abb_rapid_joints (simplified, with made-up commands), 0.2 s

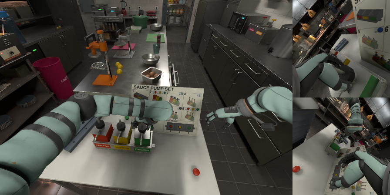R joints 38 74 -36 108 126 -76 -21, 416 -262 288, 0 0 -100, 26 97 0, 44, tips 12 11 105, 18 67 106, 3 67 106. L joints 76 20 -84 84 119 -143 -149, 442 65 192, -1 0 -100, -24 -97 0, 46, tips 12 -10 104, 20 -69 106, 5 -68 105. Torso joints 382. Base. Head 6 41. Camera 86 7 721, 74 8 -67, 10 -100 0
T_ROB_R: MoveAbsJ [38.3,74.0,-36.0,107.6,126.0,-75.7,-21.4], v10, fine, tool0;
T_ROB_R: g_MoveTo 43.7;
T_ROB_R: Set_thumb [12.0,10.8,104.7];
T_ROB_R: Set_index [18.3,67.1,105.9];
T_ROB_R: Set_middle [3.0,67.2,105.7];
T_ROB_L: MoveAbsJ [76.2,19.9,-83.9,83.6,119.3,-143.5,-148.7], v10, fine, tool0;
T_ROB_L: g_MoveTo 46.3;
T_ROB_L: Set_thumb [12.3,-9.7,104.5];
T_ROB_L: Set_index [19.8,-69.1,105.6];
T_ROB_L: Set_middle [5.0,-68.2,105.5];
Set_torso [381.7];
Set_base [0.0,0.0,0.0];
Set_head [5.7,40.8];

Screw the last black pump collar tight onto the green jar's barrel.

T_ROB_R: MoveAbsJ [38.3,73.9,-36.0,107.5,126.0,-75.7,-21.5], v10, fine, tool0;
T_ROB_R: g_MoveTo 44.2;
T_ROB_R: Set_thumb [12.2,10.5,104.7];
T_ROB_R: Set_index [18.2,67.1,105.9];
T_ROB_L: MoveAbsJ [81.5,16.4,-88.9,71.5,134.0,-139.1,-135.6], v300, fine, tool0;
T_ROB_L: g_MoveTo 54.9;
T_ROB_L: Set_thumb [12.4,-5.5,104.5];
T_ROB_L: Set_index [19.8,-73.1,105.6];
T_ROB_L: Set_middle [4.9,-73.3,105.5];
Set_head [5.7,40.9];
